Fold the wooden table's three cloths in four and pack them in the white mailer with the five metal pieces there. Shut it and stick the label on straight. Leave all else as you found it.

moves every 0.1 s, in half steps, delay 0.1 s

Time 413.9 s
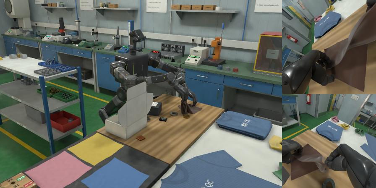C522 R588679681515595527587501450000t511543625i520547624m503554626r487547622l472549609e485637652 L609708717501600499413501550040t515481624i521426625m504426625r488425621l473423609e597664809

Lt501496500i499501500m499500500r500504500l500504500
Lt501489499i499505500m500502500r500505500l500505500
Lt502480496i499509499m500505499r500505500
Lt502476494i500512498m500507499r500504500l500503500
Lt502481494i500511497m500508498r500504500l500504500
Lt501488496i500509498m500507499r500505500l500506500
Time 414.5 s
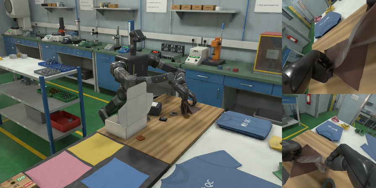C522 R588679681515595527587501450000t511543625i520547624m503554626r487547622l472549609e485637652 L609708717501600499413501550011t517460620i521436624m504432624r488431621l472429609e597664809

Li500507499m500506500r500505500l500506500
Lt500496499i500506499m500504500r500505500l500505500
Lt500495499i500506499m500504500r500504500l500504500
Lt500493498i500507498m500504500r500504500l500504500
Lr500503500
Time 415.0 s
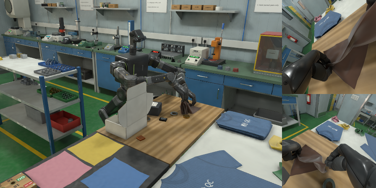C522 R588679681515595527587500450000t511543625i520547624m503554626r487547622l472549609e485637652 L609708717500600499413501550000t517455619i521441623m504440623r488438621l472437609e597664809

Lt500492498i500509498m500504500r500504500l500503500
L499496502t500491497l500503500
L499492502i499510497m500504499r500503500
L500486500t501489496i499511497m500505499r500503500l500503500
L502476501
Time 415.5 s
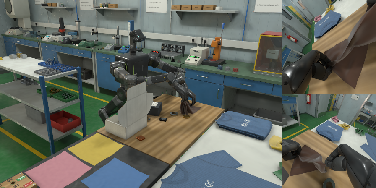C522 R588679681515595527587501450000t511543625i520547624m503554626r487547622l472549609e485637652 L609708717500600500413500550000t517454620i521441624m504442624r488443621l472441609e597664809

L503468502i499512496l500502500
L504466505500502500500t501487494i499513495m501505498r500502500l500503500
L504468505499502502500i499514495r500502500
L505470506498502503500
L510470507495502504500
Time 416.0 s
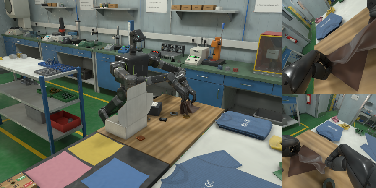C522 R588679681515595527587500450000t511543625i520547624m503554626r487547622l472549609e485637652 L610701718500600499414500551000t517454620i520441625m504445624r488446621l472445609e598662809

L511470508495502504500r500501500
L513470509495502504500t501486494
L514470512495502504500
L514472512495504504500
L510480510m500505498l500501500
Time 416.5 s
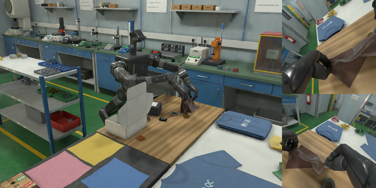C522 R588679681515595527587500450000t511543625i520547624m503554626r487547622l472549609e485637652 L614694720496600495415499553000t517454621i520441625m504445624r488448621l472445609e600658814

L507486507496502502500i500515495
L502492504r500501500
hold
Lt501485493m500505498
hold
Li498515494l501501500
R500494500498502499500 L504490501500500497500r500501500
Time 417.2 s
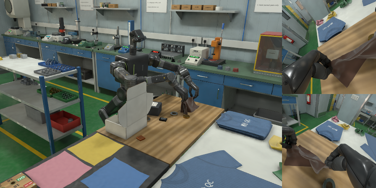C522 R588679681515595527587501450000t511543625i520547624m503554626r487547622l472549609e485637652 L615693721495600493416499554000t518454621i522442626m504447624r488448621l472446609e600658816

R506488499496504499500 L510478502
R511482498491504499500 L519466504499502494500
R515478496487506501500 L525458503500504493500
R518478495486506500500 L530456502500504490500e509474501
R521478495486506500500 L532456500500504490500
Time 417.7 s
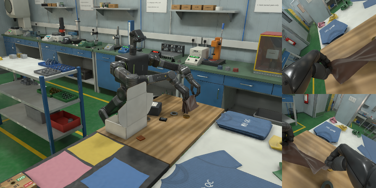C522 R590676680515597520585497447000t511543625i520547624m503554626r487547622l472549609e487635653 L619686721499600493416503555000t517454621i520442626m504447624r488449621l473447609e601655816

R522484493486506500500 L531462497499504492500
R523484492486506500500 L532464496499504492500
R524488490486506500500 L533468494499502492500
R527488489486506500500 L535470492497502491500
R530488489486508500500 L535472488497504491500
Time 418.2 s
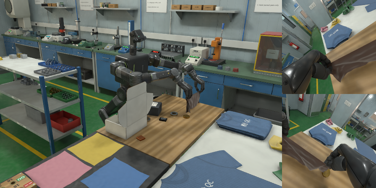C522 R596673678516598508582491444000t511543625i520547625m503554626r487547622l472549609e493631657 L628678720505600492418509557000t517454621i520442626m504447624r488449621l473447609e602651816

R531490487486508500500 L538474487497504491500
R533492484487508498500 L539476486497504491500
R534492482487506498500 L541478483497502491500
R537494482484506499500e537488531 L543480481497502491500
R538494480484506499500 L544482479497502491500
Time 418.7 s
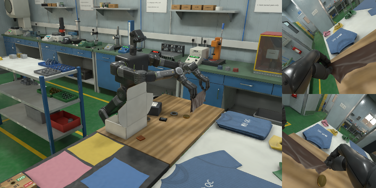C522 R605671674517599496579484441000t511543625i520547625m503554626r487547622l472549609e501630662 L638673716512599489421516559000t517454621i521442626m504447624r488449621l473447609e603649813

R533496481487506498500 L539486483497502493500
R526496484491504499500 L530488485497502493500
R512498489 L517492493
R502498494497502500500 L505494496
R495498497
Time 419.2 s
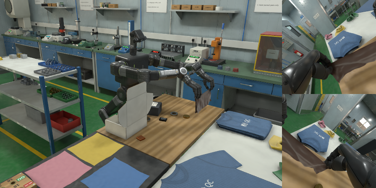C522 R612671670517598488577480440000t511543625i520547625m503555626r487547622l472549609e508628668 L645671712516598487423521560000t517454621i521442626m504447624r488449621l473447609e603648809

hold
hold
hold
hold
hold
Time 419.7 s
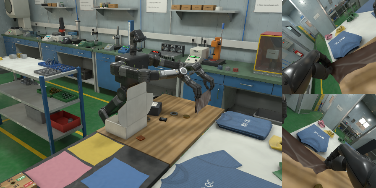C522 R612671670516598487577479439000t511543625i520547625m503555626r487547622l472549609e508628669 L645671712517598487423521560000t517454621i521442626m504447624r488449621l473447609e603648809

hold
hold
hold
hold
hold
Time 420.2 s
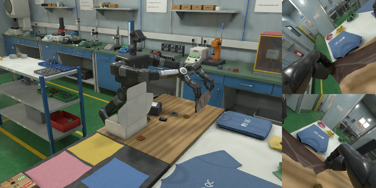C522 R612671670516598487577479439000t511543625i520547625m503555626r487547622l472549609e508628669 L645671712517598487423521560000t517454621i521442626m504447624r488449621l473447609e603648809

R500506493498500499500 L503506500
R505516489497500498500 L506514495500500497500
R508528489496500495500 L507526493498500496500
R505532493496500495500 L506530495496498495500
R496536499495500494500 L499536502495498494500e495516514
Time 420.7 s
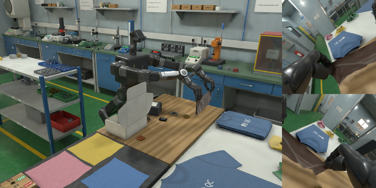C522 R614674669518597486576477440000t511543625i520547624m503555626r487547622l472549609e509630669 L647674711518597486424523560000t517454621i521442626m504447624r488449621l473447609e602649808

R488538504495500494500 L490538508495498494500
R480532511496500492500 L482532515495500494500
R475524514496500492500 L477524518495500494500
R470516518495500494500 L472514522494500491500
R467512523495500494500e483504486 L467512526494500491500
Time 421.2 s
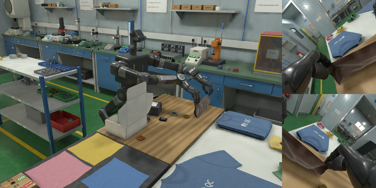C522 R611682671524595482575470441000t511543625i520547624m503555626r487547622l472549609e507635667 L644682713523596482425529559000t517454621i521442626m504447624r488449621l473447609e601654813

R463510525495500494500 L464510531495500494500
R462510527494500491500 L464510531495500494500
R463512525495500494500 L465510529495498494500
R466514525495500494500 L466512528495498494500
R467512523495500494500 L467512526495500494500
